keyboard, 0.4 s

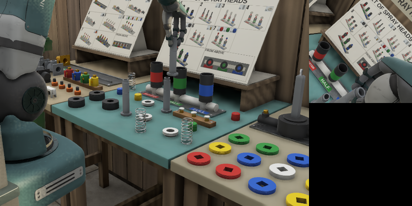R 60 179 1125, 0 100 -1, 58 1 82, 12, tips 15 32 124, 24 59 126, 6 59 125. Base. Camera 413, 0 32 95, 100 -1 0

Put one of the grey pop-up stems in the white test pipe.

> d82 r3 w31 e4 x12
